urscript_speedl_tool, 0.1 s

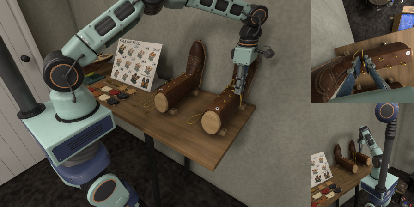R 329 375 656, 1 100 0, -66 1 -75, 16. Base. Camera 534, -4 54 84, 100 8 0

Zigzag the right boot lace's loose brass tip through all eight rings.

speedl(in_tool([-0.002, 0.000, -0.006, 0.00, 0.00, 0.00]), a=5)
rq_move(255)
set_base([0.000, 0.000, 0.00])
